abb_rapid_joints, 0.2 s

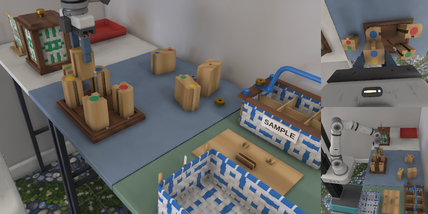R joints -27 11 114 0 55 -156, 449 202 167, 0 0 -100, 7 -100 0, 52. Torso joints 421. Base. Camera 164 -538 517, 50 65 -57, 80 -60 2
MoveAbsJ [-27.4,11.5,114.2,0.1,54.6,-156.4], vmax, fine, tool0;
g_MoveTo 52.4;
Set_torso [421.2];
Set_base [0.0,0.0,0.0];

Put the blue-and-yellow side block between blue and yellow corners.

MoveAbsJ [-27.4,14.3,116.9,0.1,49.1,-156.4], vmax, fine, tool0;
g_MoveTo 43.5;
